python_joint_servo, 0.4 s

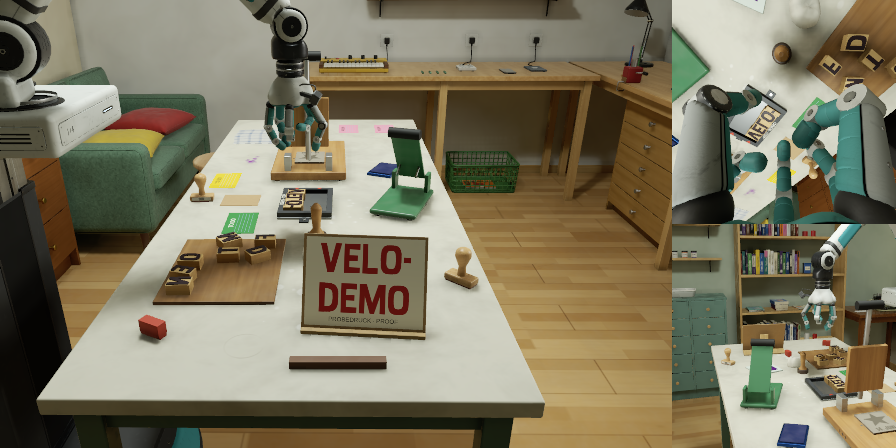R joints -15 30 104 1 45 -148, 569 141 209, -1 1 -100, -95 30 1, 50, tips 0 -54 146, 25 -8 109, 13 18 147, -13 18 146, -25 -8 108. Torso joints 766. Base. Camera 688 -1095 558, -2 91 -40, 100 2 0
arm.servo_j([-0.265, 0.529, 1.821, 0.010, 0.794, -2.578])
arm.gripper.move(0.050)
arm.move_thumb(0.000, -0.054, 0.146)
arm.move_index(0.025, -0.008, 0.109)
arm.move_middle(0.013, 0.018, 0.147)
arm.move_ring(-0.013, 0.018, 0.146)
arm.move_little(-0.025, -0.008, 0.108)
torso.move(0.766)
base.move(0.000, 0.000, 0.000)

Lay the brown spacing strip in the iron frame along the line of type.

arm.servo_j([-0.043, 0.528, 1.824, -0.003, 0.787, -2.467])
arm.move_index(0.026, -0.008, 0.109)
arm.move_ring(-0.014, 0.018, 0.146)
